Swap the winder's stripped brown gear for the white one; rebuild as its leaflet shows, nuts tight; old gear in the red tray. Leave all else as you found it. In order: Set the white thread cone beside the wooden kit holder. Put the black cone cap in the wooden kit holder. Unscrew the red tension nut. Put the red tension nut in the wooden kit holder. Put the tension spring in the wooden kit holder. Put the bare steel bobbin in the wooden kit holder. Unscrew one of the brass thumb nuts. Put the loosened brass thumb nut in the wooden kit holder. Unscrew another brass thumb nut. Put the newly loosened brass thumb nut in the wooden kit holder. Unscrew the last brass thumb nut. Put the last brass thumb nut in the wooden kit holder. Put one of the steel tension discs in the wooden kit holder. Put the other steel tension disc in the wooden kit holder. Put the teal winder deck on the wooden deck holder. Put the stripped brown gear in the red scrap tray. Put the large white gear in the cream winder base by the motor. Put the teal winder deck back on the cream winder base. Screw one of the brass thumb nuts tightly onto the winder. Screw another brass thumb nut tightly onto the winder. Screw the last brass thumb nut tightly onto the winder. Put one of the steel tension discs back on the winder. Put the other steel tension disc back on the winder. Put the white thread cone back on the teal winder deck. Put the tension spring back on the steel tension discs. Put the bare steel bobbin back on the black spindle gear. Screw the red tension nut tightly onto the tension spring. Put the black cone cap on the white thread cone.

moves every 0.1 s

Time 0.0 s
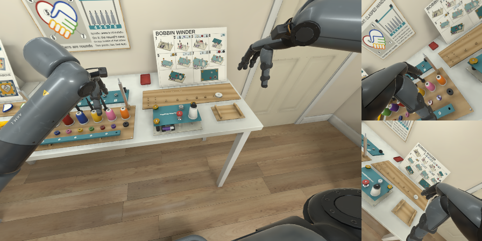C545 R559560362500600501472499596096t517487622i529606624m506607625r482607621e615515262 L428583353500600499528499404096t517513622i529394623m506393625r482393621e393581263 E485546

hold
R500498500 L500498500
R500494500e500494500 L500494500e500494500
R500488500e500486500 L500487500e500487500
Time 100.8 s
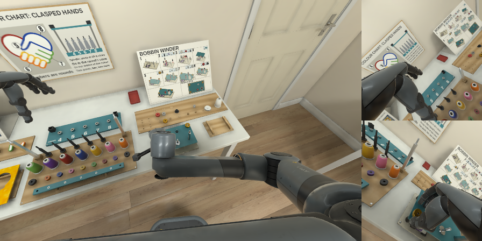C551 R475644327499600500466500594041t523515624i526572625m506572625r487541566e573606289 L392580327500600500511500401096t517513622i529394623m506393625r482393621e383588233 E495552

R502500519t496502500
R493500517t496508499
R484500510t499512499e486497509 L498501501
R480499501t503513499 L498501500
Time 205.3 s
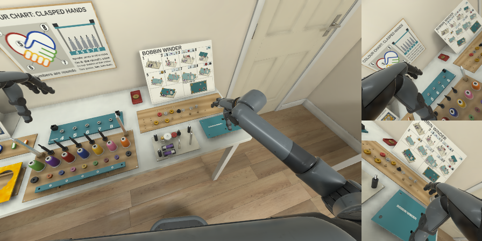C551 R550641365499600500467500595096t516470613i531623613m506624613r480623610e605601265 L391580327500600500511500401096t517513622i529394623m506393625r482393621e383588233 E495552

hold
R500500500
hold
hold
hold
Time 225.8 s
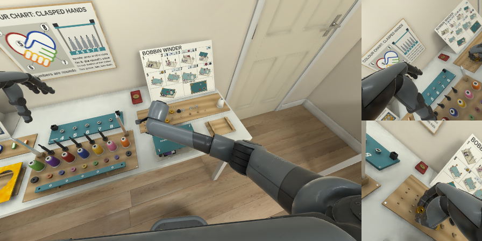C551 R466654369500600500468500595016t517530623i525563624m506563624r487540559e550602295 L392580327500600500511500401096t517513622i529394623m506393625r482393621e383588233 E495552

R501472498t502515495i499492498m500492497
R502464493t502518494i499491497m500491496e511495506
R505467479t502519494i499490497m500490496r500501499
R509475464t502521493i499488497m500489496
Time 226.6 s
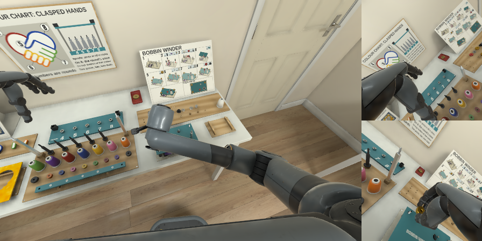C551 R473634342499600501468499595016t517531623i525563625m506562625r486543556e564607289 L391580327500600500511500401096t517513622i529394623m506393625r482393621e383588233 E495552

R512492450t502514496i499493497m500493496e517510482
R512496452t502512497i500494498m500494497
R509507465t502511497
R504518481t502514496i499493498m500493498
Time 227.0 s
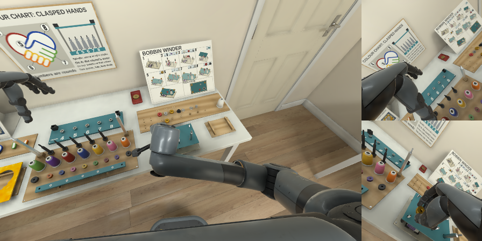C551 R478635325499600501468499595016t517530623i525563625m506562624r486543556e571611282 L391580327500600500511500401096t517513622i529394623m506393625r482393621e383588233 E495552

R501517492t501515496
Rt501516495i499492497m500492497
Rt501515496i499492498
hold
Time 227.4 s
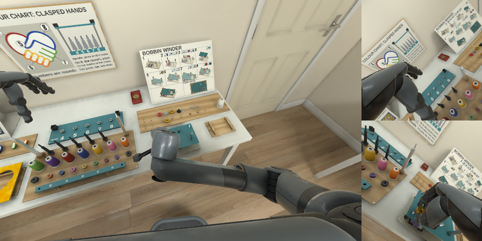C551 R478638323500600500468500595016t517530623i525563625m506562624r486543556e572612279 L392580327500600500511500401096t517513622i529394623m506393625r482393621e383588233 E495552

hold
Rt502513496i499493498m500493497
Rt501512497i500494498
Rt501511497m500494498
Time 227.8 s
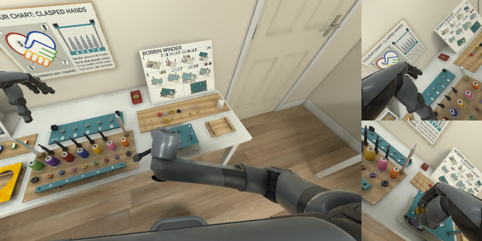C551 R478638323500600500468500595016t517530623i525563625m506562624r486543556e572612279 L391580327500600500511500401096t517513622i529394623m506393625r482393621e383588233 E495552

hold
Rt501511497i500495498m500495498
hold
R497502499
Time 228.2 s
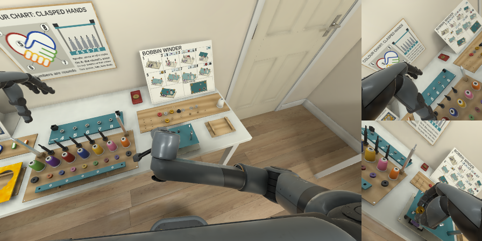C551 R478638323500600500468500595017t517530623i525563624m506563624r486543556e572612280 L391580327500600500511500401096t517513622i529394623m506393625r482393621e383588233 E495552

R494504498t501513496i499493498m500493497
R495506499t502515495
R498506499500500501500t502516495i499492498m500492496
R499506499t502517495i499491498m500491496
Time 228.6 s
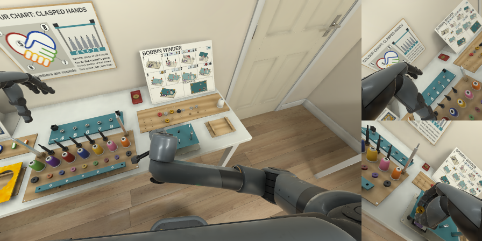C551 R476641323499600500468500595016t517530623i525563624m506562624r486543556e571613279 L392580327500600500511500401096t517513622i529394623m506393625r482393621e383588233 E495552

R500506500
R501505500i499491497
hold
hold
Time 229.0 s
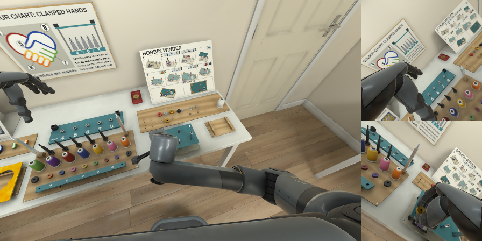C551 R476641323499600501468499595016t517530623i525563624m506562623r486543556e571613279 L392580327500600500511500401096t517513622i529394623m506393625r482393621e383588233 E495552

hold
R502501500
R503499499
R502502500
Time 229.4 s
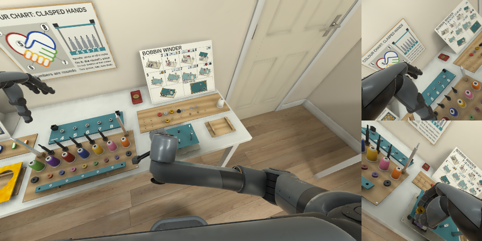C551 R477641322499600500468499595016t517530623i525563624m506562624r486543556e572613279 L392580327500600500511500401096t517513622i529394623m506393625r482393621e383588233 E495552

R501505500
hold
hold
hold
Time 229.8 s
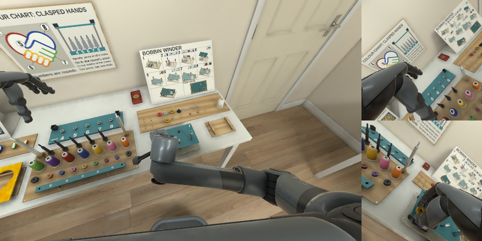C551 R477642323499600500468499595016t517530623i525563624m506562624r486543556e572613278 L392580327500600500511500401096t517513622i529394623m506393625r482393621e383588233 E495552

R500504499
R500506499
hold
hold
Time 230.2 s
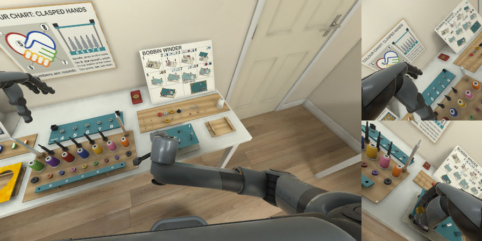C551 R477644323499600500468500595016t517531623i525564624m506563624r486543556e572613278 L392580327500600500511500401096t517513622i529394623m506393625r482393621e383588233 E495552

Rt501515496m500492497
hold
Rt500511497i500493499m500494498
R500500500t500504499i500498499m500498499
R500500502t500499500i500501500m500501500
R498501506t500499500
R496502510t500499500i500502500m500502500
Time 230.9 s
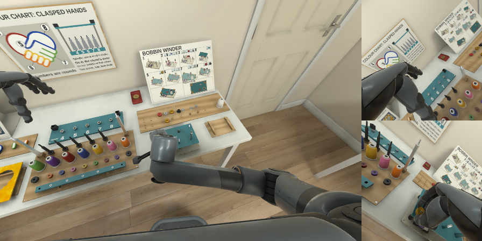C551 R476644324499600500468500595022t517525624i525564625m506564624r486543556e571613279 L391580327500600500511500401096t517513622i529394623m506393625r482393621e383588233 E495552

R490501510t500500499i500503500m500503500e491497509
R485501508t501500499i501506500m500506500r500499502
R487501512t502502499i501506500m500507500r500499505
R493500516t501504499r500499505
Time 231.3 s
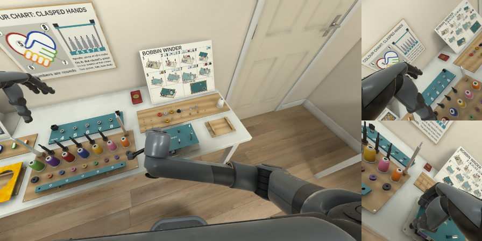C551 R471644328499600500468500595036t518517624i526571624m506570624r487541560e567612282 L392580327500600500511500401096t517513622i529394623m506393625r482393621e383588233 E495552

R502499517t500506499r500499506
R511499515t498506499r500499505
R518500509t496505499r500499504
R522500503t492503499r500500503 L503499501
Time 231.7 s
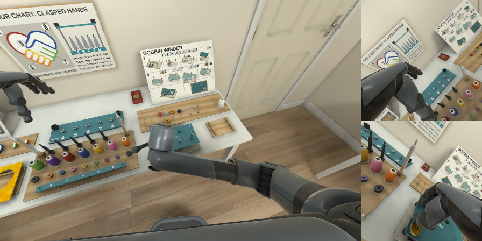C551 R475644332499600500469499595025t523530622i526572624m506572624r487540565e569612282 L392581327500600500511500401096t517513622i529394623m506393625r482393621e384588233 E495552

R519502493t490496500
R511503485t491490501r500500501
R499502481t494487502
R489501483t498486502 L498500498
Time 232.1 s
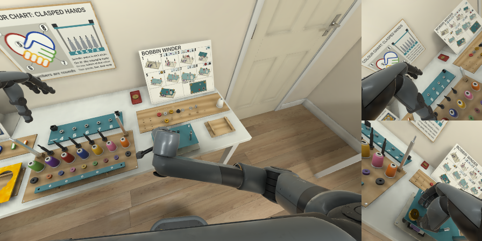C551 R477644327499600500468500595031t510524622i526572624m506572624r487540567e571612279 L392580327500600500511500401096t517513622i529394623m506393625r482393621e382588233 E495552

R482500491t502490502
R481500500t505495502e485498508
R486499509t505500501 L499500500
R493499515t505504501
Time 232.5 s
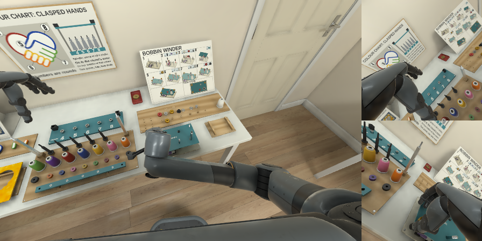C551 R471644328499600500468500595044t515511624i526572624m506572624r487540567e567612282 L391580327500600500511500401096t517513622i529394623m506393625r482393621e383588233 E495552

R503500516t503508500 L501500501
R511500515t501511499
R517500510t497513499
R522501504t494512499
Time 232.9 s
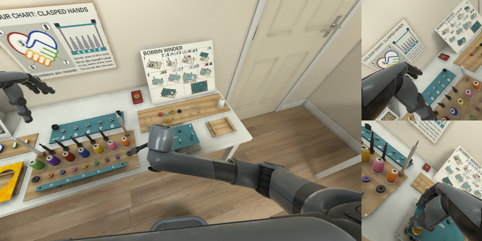C551 R474644331498600500468500595037t529519624i526572624m506572624r487540567e569612283 L392581328500600500511500401096t517513622i529394623m506393625r482393621e384588233 E495552

R522501496t491509499 L504499502
R519501492t486506499
R511502491t483502499
R503501492t480497500 L505499501
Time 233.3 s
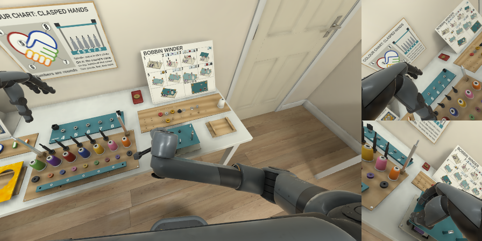C551 R476644327498600500469499595030t527525623i526572624m506572624r487540567e572613280 L392581328500600500511500401096t517513622i529394623m506393625r482393621e384588233 E495552

R496501497t480498499
R490501504t482501498 L502500501
R489501512t488504498 L499501501
R493501517 L497501500
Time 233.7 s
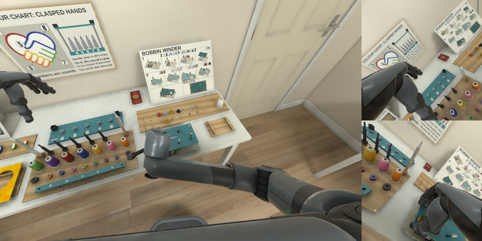C551 R471644327499600500468500595045t509510623i526572624m506572624r487540567e566613281 L392580328500600500511500401096t517513622i529394623m506393625r482393621e383588234 E495552

R502500519t497513499e501494509 L498500500
R511500519501499500500t500520499 L500500501
R519501516t500525498
R523501511t498531497 L502501504
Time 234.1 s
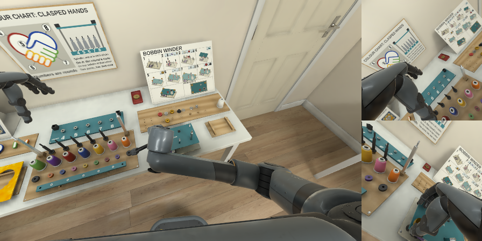C551 R474644331499600499468500595053t516503624i526572624m506572624r487540567e568612283 L391580327500600500511500401096t517513622i529394623m506393625r482393621e384588234 E495552

R520502504t496535496
R511500496t500536495 L502501504
R498501487t505520495 L500501502
R489499486t504495502
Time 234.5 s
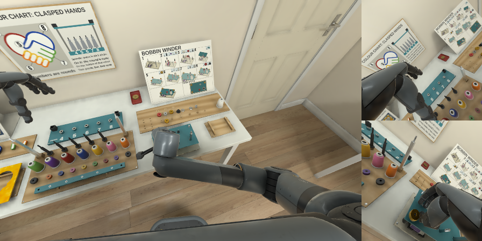C551 R477645327500600500468499595015t510540618i526572624m506572624r487540567e572612279 L391581327500600499511499401096t517513622i529394623m506393625r482393621e383588232 E495552

R483499491t504485504
R478500496t506480505
R478500501t510479505 L497500498
R481501505t516481505
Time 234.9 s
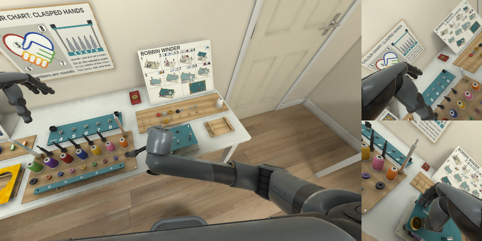C551 R472644330500600501467499594029t501526620i526572624m506572624r487540567e566612281 L391580327499600499511499401096t517513622i529394623m506393625r482393621e382588232 E495552

R489501506t521485504
R500502505t522486503e503498504
R513503501t519485502
R521502497 L503499501
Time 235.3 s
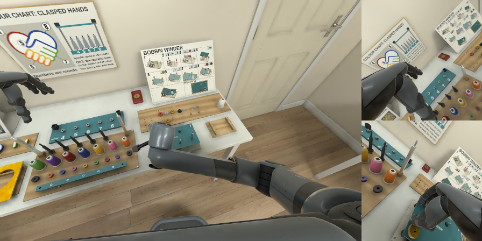C551 R475643333499600500467499594031t529524623i526572624m506572624r487540567e569611283 L391580327500600500511500401096t517513622i529394623m506393625r482393621e384588233 E495552

R519503489t505487501 L505499502
R514503483500501499500t494484501 L504498501
R505503479t489478502
R497503479t485471504 L503498497
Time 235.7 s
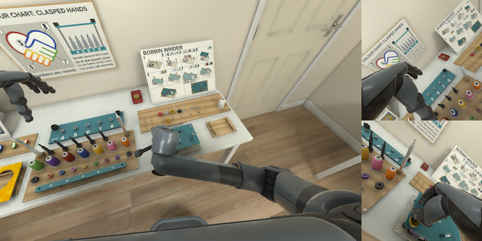C551 R476643328498600501469499595019t533536620i526572624m506572624r487540567e572612279 L392581328500600499511499401096t517513622i529394623m506393625r482393621e384587233 E495552

R492504486t484466504
R490505497t483468502 L503498498
R488501509t492498500 L501499500
R491501516t497513500 L498501501
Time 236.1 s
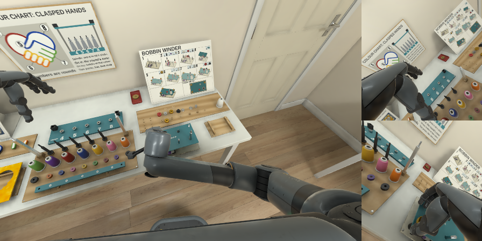C551 R471644329500600500468500595050t516506624i526572624m506572624r487540567e566613281 L392580328500600500511500401096t517513622i529394623m506393625r482393621e383588233 E495552

R499500516t500517500 L497501499
R510499514t499517499e508495506
R519500510t497517498
R524500503t493513498
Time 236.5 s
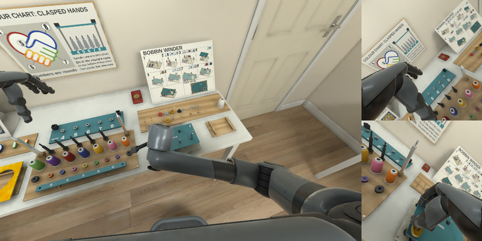C551 R474644333499600501469499595028t525527622i526572624m506572624r487540567e568611283 L392580327500600500511500401096t517513622i529394623m506393625r482393621e384588233 E495552

R522501495t491506499 L503500502
R513503485t490497501 L503499501
R500502481t493492502
R489502482t496489502 L498500498
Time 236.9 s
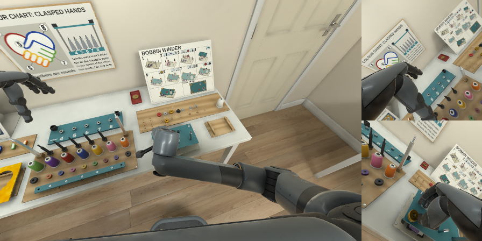C551 R477644328500600501468499595024t510531621i526572624m506572624r487540567e571612280 L392580327500600499511500401096t517513622i529394623m506393625r482393621e382588233 E495552

R482501489t500488502
R478500497t505490502 L498500499
R480499507t509498501 L497500499
R488499516500500501500t512506501
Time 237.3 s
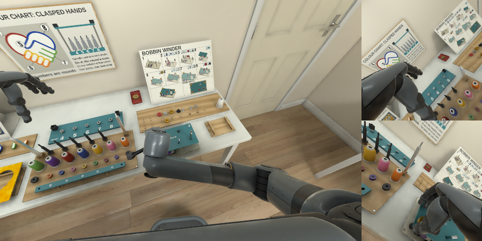C551 R470644328500600500468500595046t512509624i526572624m506572624r487540567e566613281 L391580327500600500511500401096t517513622i529394623m506393625r482393621e383588234 E495552

R500500519t509512500
R512500518500500500500t505514499 L502501503
R520501510t501512499e516496501
R523501501t496507499 L503499501
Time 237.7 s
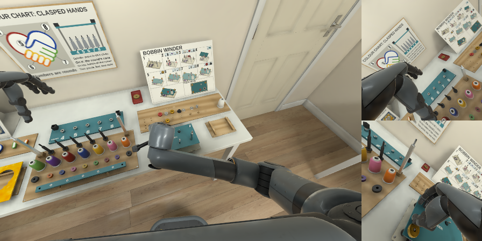C551 R475644333499600500468500595027t523528623i526572624m506572624r487540567e568611282 L392580327500600499511499401096t517513622i529394623m506393625r482393621e383588233 E495552

R518501490t494501500 L503499500
R510501483t494495501
R499502480t496491502
R491502480t498487502
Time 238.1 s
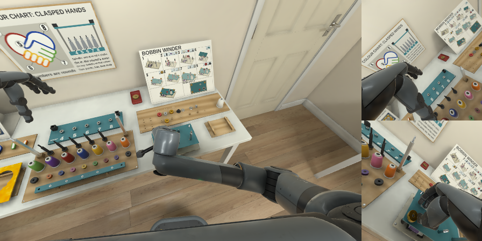C551 R478644328500600501468499595023t512532621i526572624m506572624r487540567e571612279 L392580327500600499511499401096t517513622i529394623m506393625r482393621e382588233 E495552

R491501480t502485502 L498500498
R495500481t507488502 L497500498
R498499489t506495501 L497500498
R500500497t502501500
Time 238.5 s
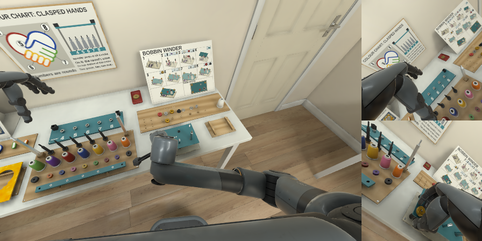C551 R477644323500600500468500595038t517518624i526572624m506572624r487540567e572614278 L392580327500600500511500401096t517513622i529394623m506393625r482393621e383588233 E495552

Rt500503500 L502500501
Rt499504500
hold
Rt500501500
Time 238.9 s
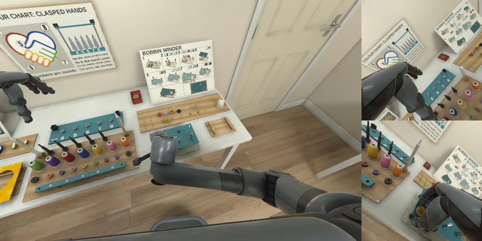C551 R476644323499600500468500595034t517521624i526572624m506572624r487540567e571614277 L392580327500600500511500401096t517513622i529394623m506393625r482393621e383588233 E495552

R500500500
R500500506
R497500511
R490499510
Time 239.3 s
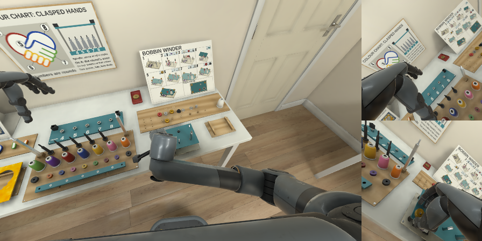C551 R475644325500600500468500595037t516519624i526572624m506572624r487540567e570614278 L391580327500600500511500401096t517513622i529394623m506393625r482393621e383588233 E495552

R486499507e487497509
R488500510t501505499
R492500515t501507499
R502500518t500509499
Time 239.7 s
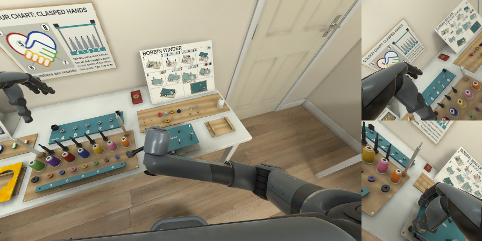C551 R471644330499600500468500595038t519517624i526572624m506572624r487540567e566613282 L392580327500600500511500401096t517513622i529394623m506393625r482393621e383588233 E495552

R511500516t498510499
R518500509
R523501502t492505499 L503499501
R519501492t492498500
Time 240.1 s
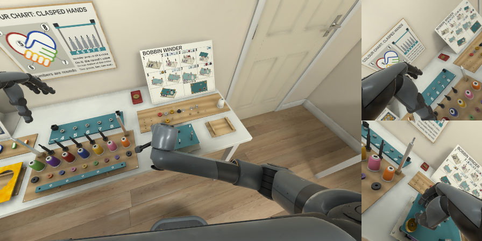C551 R477644332499600500468500595024t518531622i526572624m506572624r487540567e570612281 L392581327500600499511499401096t517513622i529394623m506393625r482393621e383588233 E495552

R511502485t494494501
R498501482t497492501
R488500485t500492501 L498500499
R482500492t503492501e487501504
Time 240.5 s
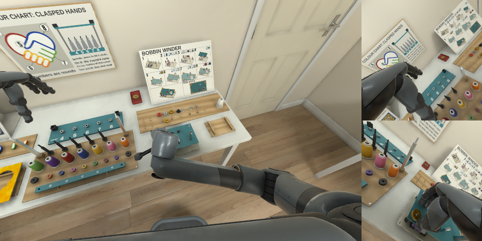C551 R477644327500600500468500595033t509522623i526572624m506572624r487540567e571613279 L392580327500600500511500401096t517513622i529394623m506393625r482393621e383588233 E495552

R480500500t506497501e484499508
R484500509t508503501 L498501500
R490499516t507507500 L498501500
R502499519t505511500 L500500501
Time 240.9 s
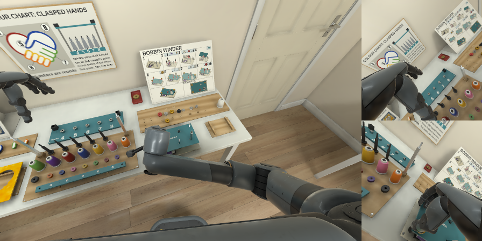C551 R470644330499600500468500595041t519514624i526572624m506572624r487540567e566612282 L391580327500600500511500401096t517513622i529394623m506393625r482393621e383588233 E495552

R512500517t501512499
R519501509t498509499
R523501501t495506499 L503500501
R518501491t493499500
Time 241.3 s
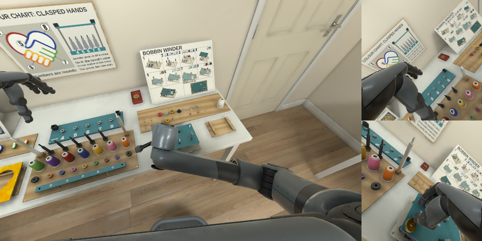C551 R477644332499600500468500595024t521531622i526572624m506572624r487540567e570612281 L392581327500600499511499401096t517513622i529394623m506393625r482393621e383588233 E495552

R510501484t493494501
R499501481t495491501
R489501483t498488502
R482501489t502487502e487501504 L498500498
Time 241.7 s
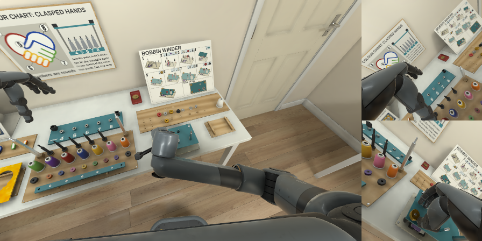C551 R476644327500600500468500595033t509522623i526572624m506572624r487540567e570613279 L392580328500600500511500401096t517513622i529394623m506393625r482393621e382588233 E495552

R478501497t507491502
R482501509t509499501 L497501499
R489500517t507504500
R502500518t504507500 L501500502
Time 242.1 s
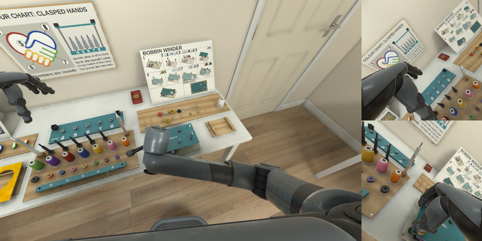C551 R470644330500600500468500595041t519515624i526572624m506572624r487540567e566612282 L392580327500600500511500401096t517513622i529394623m506393625r482393621e384588233 E495552

R512500515t501508499
R519500508t498506499
R523500501t495504500 L502499500
R519501492t493498501
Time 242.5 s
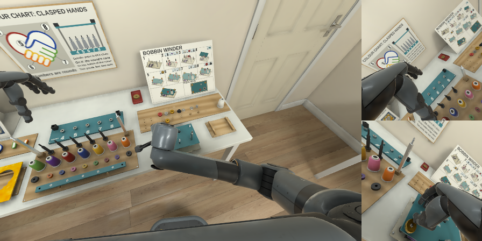C551 R477643333499600500468499595025t522530622i526572624m506572624r487540567e570612281 L392580327500600499511499401096t517513622i529394623m506393625r482393621e383588233 E495552

R512502484t492493501 L502499500
R500502481t492488502
R490501481t494484503
R482502487t499482503 L498500497
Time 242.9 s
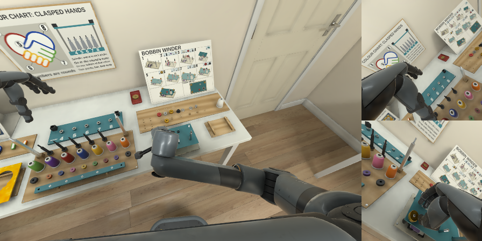C551 R476643327500600501468499595024t508531621i526572624m506572624r487540567e570613278 L392580327500600499511499401096t517513622i529394623m506393625r482393621e382588233 E495552

R478503495t504481503e483500507
R480504503t511481503e485498509
R484506509t516485503e489498506 L496501499
R494505511t521492503e497498503
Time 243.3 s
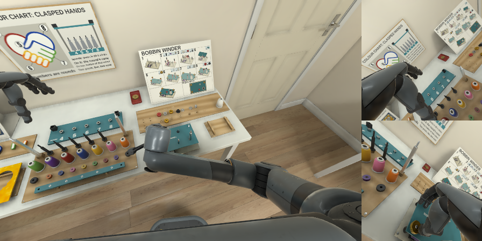C551 R471643331501600500467500594046t500509621i526572624m506572624r487540567e565612283 L391580327500600500511500401096t517513622i529394623m506393625r482393621e382588233 E495552

R503505509t525501503
R510505504t523508502
R513505497t523514501 L499501501
R511506490t519516500 L499501503
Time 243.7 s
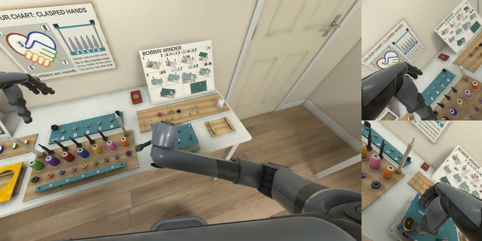C551 R477642333500600500467501594044t518511624i526572624m506572624r487540567e569611282 L391580327500600500511500401096t517513622i529394623m506393625r482393621e383588233 E495552

R506507485t515516500
R496507482t511513499 L499500501
R487506483t509508500
R479506489t509503500
